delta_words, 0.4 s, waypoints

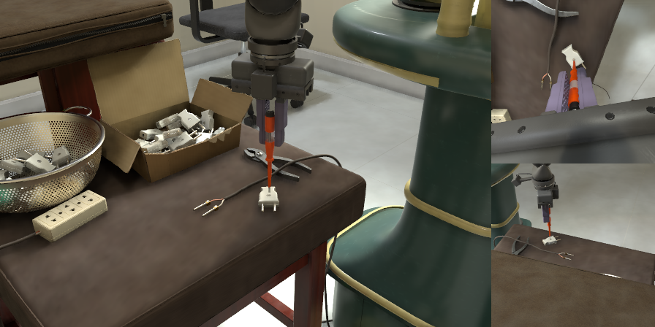R 33 349 705, 0 100 0, 93 0 -38, 14. Camera 464, -1 49 87, 100 2 0

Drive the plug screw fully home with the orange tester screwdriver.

R left 9 up 1 ccw 49 close 9
